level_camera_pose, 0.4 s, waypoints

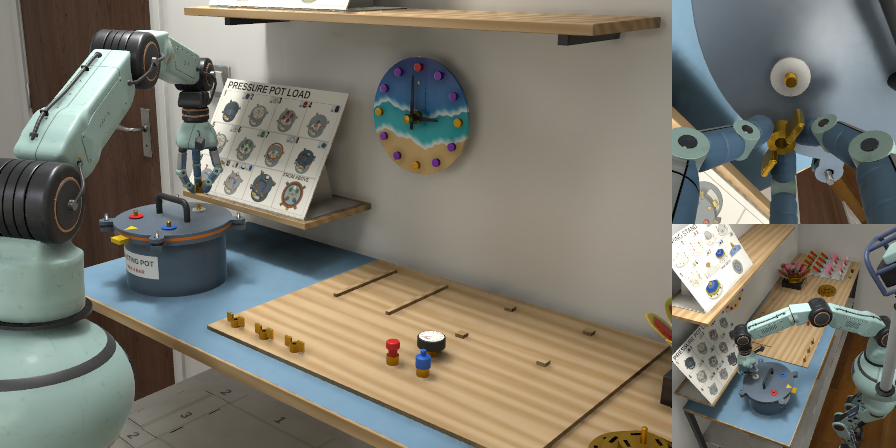R -312 465 1816, -1 100 -1, -96 0 28, 13, tips 0 -16 146, 11 7 146, -12 6 146. Base. Camera 658, 0 29 96, 100 0 0
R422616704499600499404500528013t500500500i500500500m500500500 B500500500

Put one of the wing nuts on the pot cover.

R422616704500600499404500528000t500516492i482488488m519488487 B498558500
